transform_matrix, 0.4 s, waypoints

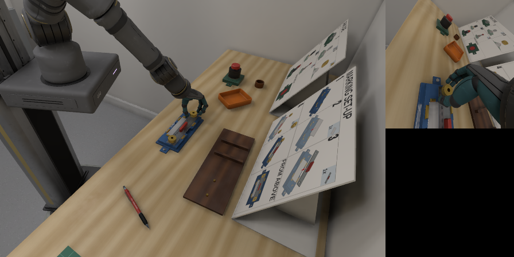R 483 -10 35, 0 -1 -100, 86 51 0, 33, tips 12 16 104, 18 62 105, 3 63 105. Camera 512 -654 539, -3 74 -67, 100 8 4
matrix: -0.513 0.858 0.002 0.483 0.858 0.513 -0.007 -0.010 -0.007 -0.001 -1.000 0.035; gripper: 0.033; thumb: 0.012 0.016 0.104; index: 0.018 0.062 0.105; middle: 0.003 0.063 0.105

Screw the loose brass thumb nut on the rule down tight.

matrix: -0.993 -0.115 0.004 0.483 -0.115 0.993 0.003 -0.014 -0.004 0.003 -1.000 0.037
